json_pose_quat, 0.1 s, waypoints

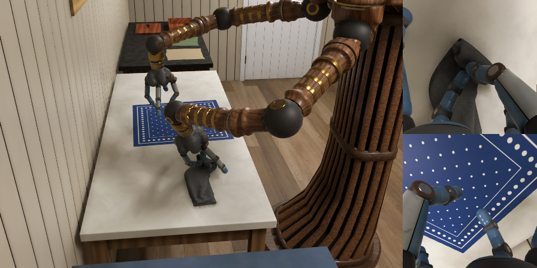R 765 -153 918, -9 0 -100, 100 -4 -9, 40, tips 0 -29 179, 146 0 157, 0 30 179, -146 0 157. L 586 214 846, -32 -35 -88, -60 -64 47, 0, tips 0 4 178, 115 0 177, 0 -15 177, -115 0 177. Base. Camera 588 1584 1689, 0 -88 -47, -100 0 0
{"right": {"position": [0.765, -0.153, 0.918], "rotation": [0.031, -0.719, -0.694, 0.030], "gripper": 0.040, "thumb": [0.000, -0.029, 0.179], "index": [0.146, 0.000, 0.157], "middle": [0.000, 0.030, 0.179], "ring": [-0.146, 0.000, 0.157]}, "left": {"position": [0.586, 0.214, 0.846], "rotation": [0.228, 0.902, -0.356, -0.087], "gripper": 0.000, "thumb": [0.000, 0.004, 0.178], "index": [0.115, 0.000, 0.177], "middle": [0.000, -0.015, 0.177], "ring": [-0.115, 0.000, 0.177]}, "base": [0.000, 0.000, 0.000]}

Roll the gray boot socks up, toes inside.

{"right": {"rotation": [0.030, -0.717, -0.695, 0.031]}, "left": {"position": [0.602, 0.231, 0.833], "rotation": [0.240, 0.899, -0.354, -0.094], "thumb": [0.000, -0.003, 0.174], "middle": [0.000, -0.007, 0.172], "ring": [-0.116, 0.000, 0.176]}}
